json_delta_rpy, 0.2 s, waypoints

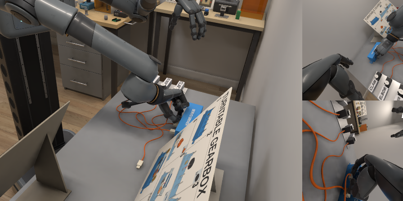R 660 181 33, 58 30 -76, -30 94 15, 1, tips 17 33 107, 25 56 108, 6 45 63, -14 43 56. L 489 354 246, 0 0 -100, -100 0 0, 96, tips 17 13 122, 29 -106 123, 6 -107 125, -18 -107 121. Base. Camera 1064 -432 564, -56 62 -55, 71 70 8

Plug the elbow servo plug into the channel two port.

{"right": {"position": {"x": 9.2, "y": 1.2, "z": -0.2}, "rotation": {"roll": -0.1, "pitch": -0.3, "yaw": -0.5}, "grip": 0.00, "thumb": {"thumb_x": 4.2, "thumb_y": 19.9, "thumb_z": -10.7}, "index": {"index_x": -1.0, "index_y": -17.7, "index_z": -12.5}, "middle": {"middle_x": 0.0, "middle_y": -0.6, "middle_z": -0.7}, "ring": {"ring_x": 0.0, "ring_y": 0.0, "ring_z": 0.1}}, "left": {"position": {"x": 2.6, "y": 0.9, "z": -1.5}, "rotation": {"roll": 0.0, "pitch": 0.1, "yaw": 0.0}}}
